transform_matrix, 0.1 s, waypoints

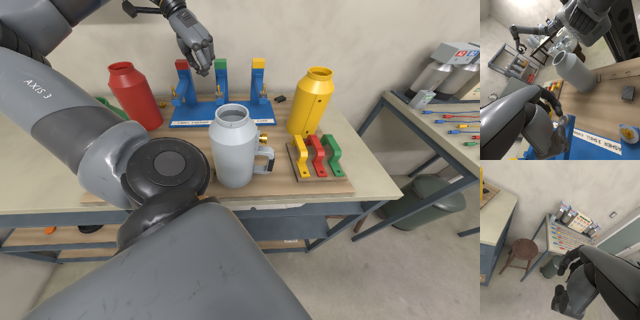R 587 -345 281, 0 -1 -100, 91 41 0, 7, tips 17 30 107, 25 63 109, 6 44 75, -13 40 66. L 308 533 220, 18 4 -98, -19 98 1, 8, tips 17 -28 108, 25 -62 109, 6 -44 66, -13 -41 59. Base. Head 53 50. Camera 96 62 420, 38 52 -76, 80 -60 0
right matrix: -0.413 0.911 -0.002 0.587 0.911 0.413 -0.006 -0.345 -0.004 -0.004 -1.000 0.281; gripper: 0.007; thumb: 0.017 0.030 0.107; index: 0.025 0.063 0.109; middle: 0.006 0.044 0.075; ring: -0.013 0.040 0.066
left matrix: -0.965 -0.192 0.179 0.308 -0.187 0.981 0.044 0.533 -0.184 0.009 -0.983 0.220; gripper: 0.008; thumb: 0.017 -0.028 0.108; index: 0.025 -0.062 0.109; middle: 0.006 -0.044 0.066; ring: -0.013 -0.041 0.059
base: 0.000 0.000 0.000
head: 0.931 0.870

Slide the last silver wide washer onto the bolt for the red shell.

right matrix: -0.413 0.911 -0.001 0.588 0.911 0.413 -0.006 -0.344 -0.005 -0.004 -1.000 0.281; thumb: 0.018 0.029 0.108; index: 0.026 0.064 0.109; middle: 0.006 0.044 0.074
left matrix: -0.976 -0.119 0.180 0.248 -0.117 0.993 0.021 0.562 -0.181 -0.001 -0.983 0.214; gripper: 0.000; thumb: 0.018 -0.032 0.107; index: 0.025 -0.058 0.107; middle: 0.006 -0.044 0.067; ring: -0.013 -0.040 0.060
base: 0.000 0.000 0.001
head: 0.922 0.869
